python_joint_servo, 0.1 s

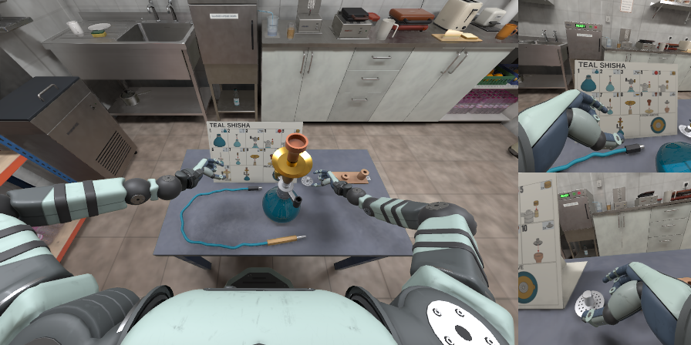R joints 68 49 49 69 -33 -4 -19, 576 -264 763, 25 79 -56, 95 -30 0, 40, tips 13 3 104, 13 75 106, 5 37 63, -8 34 56. L joints 104 63 46 125 -2 26 -23, 498 138 939, 19 -76 -61, -97 -25 1, 28, tips 12 -11 104, 12 -67 106, 5 -37 62, -8 -34 55. Torso joints 737. Base. Head 0 55. Camera 127 0 1459, 57 0 -82, 0 -100 0
right.servo_j([1.184, 0.860, 0.850, 1.196, -0.583, -0.071, -0.340])
right.gripper.move(0.040)
right.move_thumb(0.013, 0.003, 0.104)
right.move_index(0.013, 0.075, 0.106)
right.move_middle(0.005, 0.037, 0.063)
right.move_ring(-0.008, 0.034, 0.056)
left.servo_j([1.822, 1.106, 0.798, 2.176, -0.042, 0.460, -0.408])
left.gripper.move(0.028)
left.move_thumb(0.012, -0.011, 0.104)
left.move_index(0.012, -0.067, 0.106)
left.move_middle(0.005, -0.037, 0.062)
left.move_ring(-0.008, -0.034, 0.055)
torso.move(0.737)
base.move(0.000, 0.000, 0.000)
head.move(0.003, 0.959)

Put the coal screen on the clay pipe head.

right.servo_j([1.166, 0.831, 0.857, 1.175, -0.587, -0.055, -0.335])
right.gripper.move(0.028)
right.move_thumb(0.013, 0.011, 0.104)
right.move_index(0.013, 0.068, 0.105)
right.move_middle(0.005, 0.036, 0.063)
right.move_ring(-0.008, 0.033, 0.056)
left.move_index(0.012, -0.068, 0.106)
left.move_ring(-0.008, -0.034, 0.056)
